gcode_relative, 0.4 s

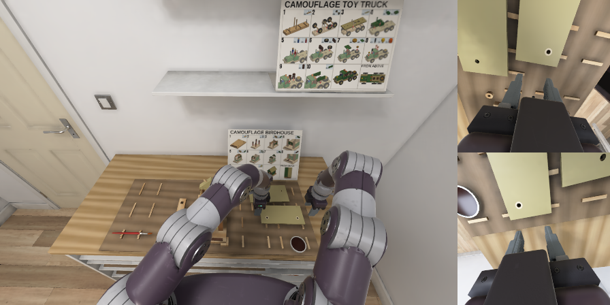R 470 -385 75, 0 0 -100, 100 0 0, 44. L 469 -128 75, 0 0 -100, -100 0 0, 44. Base. Camera 26 -1 864, 73 1 -69, 2 -100 0

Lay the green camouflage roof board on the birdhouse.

T1 G91 G1 X-1.0 Y0.1 Z-6.2
T2 G91 G1 X-0.9 Y-0.9 Z-7.0
